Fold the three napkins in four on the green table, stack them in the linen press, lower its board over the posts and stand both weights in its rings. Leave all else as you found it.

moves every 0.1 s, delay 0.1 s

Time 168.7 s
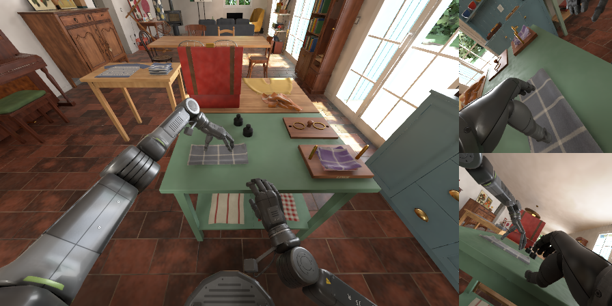C545 R521614316472558576490419558045t515517624i521577625m504577625r487577621l472580609e603621224 L490621378503600501400503502096t515512623i521396625m504394625r487393621l472396602e443573308 E500540

hold
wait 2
L498499500
R499498499
hold
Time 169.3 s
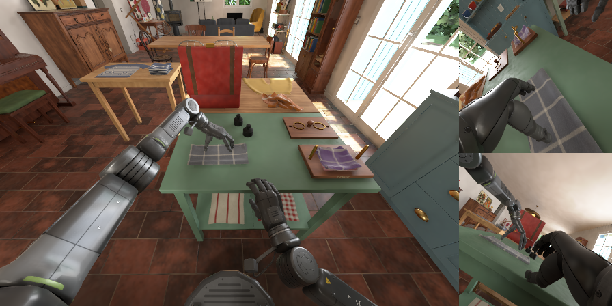C545 R521614317472558576490419558045t515517624i521577625m504577625r487577621l472580609e603621224 L490621378502600501400502501096t515512623i521396625m504394625r487393621l472396602e443573308 E500540

R499499499
hold
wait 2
L499504501499499500500
L498510503499497501500
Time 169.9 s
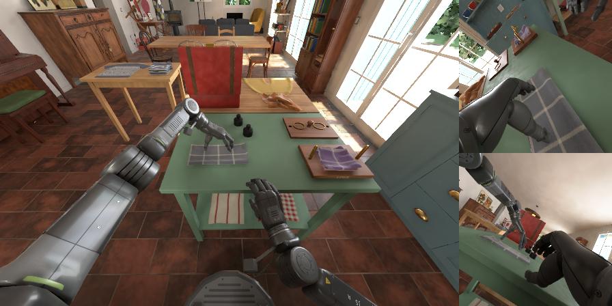C545 R520614317472558576490419558045t515517624i521577625m504577625r487577621l472580609e603621224 L490621378502600501400502501096t515512623i521396625m504394625r487393621l472396602e443573308 E500540

L498514503
L499514501500498500500
L499510500
L499506500
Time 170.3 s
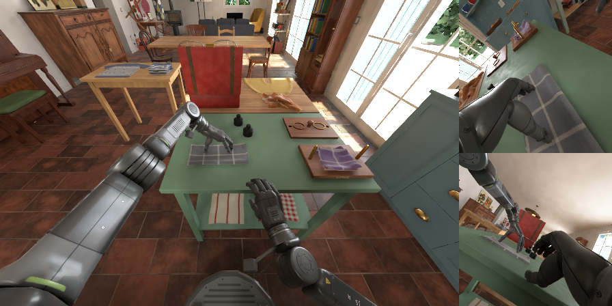C545 R520614316472558576490419558045t515517624i521577625m504577625r487577621l472580609e602621224 L489627379502600499400502498096t515512623i521396625m504394625r487393621l472396602e447572308 E500540

hold
hold
L499501499500497501500
L499501499500494501500
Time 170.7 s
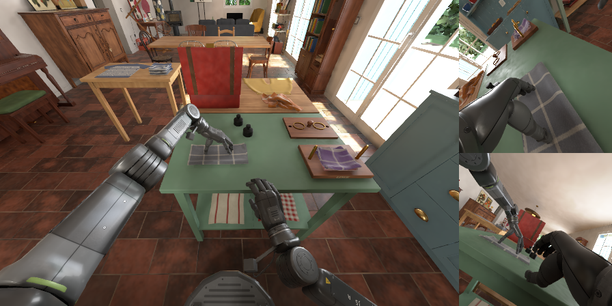C545 R520614317472558577490419557045t515517624i521577625m504577625r487577621l472580609e602621224 L489628380502600500400502497096t515512623i521396625m504394625r487393621l472396602e447573309 E500540

L498501498500489500500
L498501497500485500500
L498501496500482500500
L499501495500481500500e471517490
